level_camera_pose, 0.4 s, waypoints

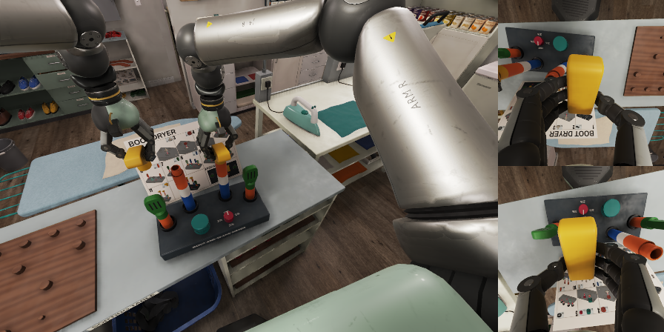R -94 419 463, 1 100 -7, -92 -2 -39, 32, tips 0 -26 144, 23 24 146, 0 24 146, -23 24 146. L -297 357 380, 3 100 -7, -92 0 -39, 32, tips 0 26 144, 23 -24 146, 0 -25 146, -23 -25 146. Base. Camera 1599, 0 73 68, 100 0 0
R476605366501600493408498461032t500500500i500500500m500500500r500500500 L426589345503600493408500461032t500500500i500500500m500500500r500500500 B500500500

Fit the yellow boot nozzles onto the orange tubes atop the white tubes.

R476605366501600492408498460034t500499500i500501500m500501500r500501500 L427590345503600493408500461017t500478492i500513496m500512496r500514496
